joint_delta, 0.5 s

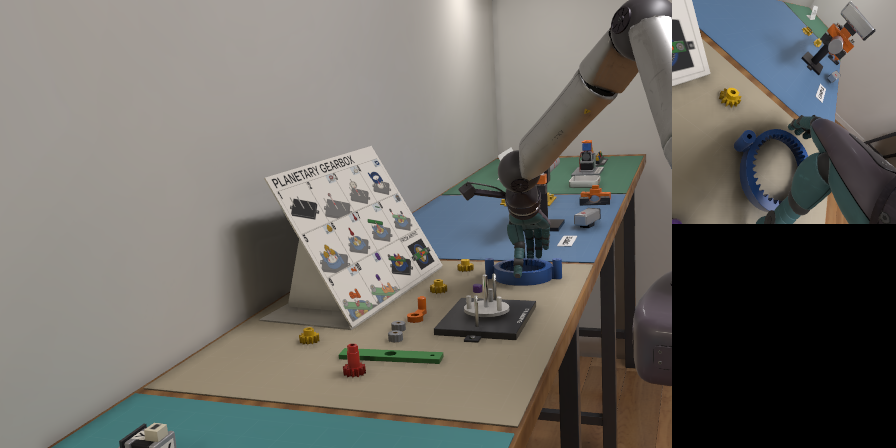R joints 56 51 25 87 100 -37 -85, 497 -425 25, 0 0 -100, 25 -97 0, 96, tips 15 -23 116, 21 117 118, 4 118 119, -13 118 115, -28 113 96. Torso joints 684. Camera -91 1127 467, 54 -82 -20, -84 -53 -8

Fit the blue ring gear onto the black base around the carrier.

R494509492500487506517500t500501501i500497502m500497502r500497502l500496502
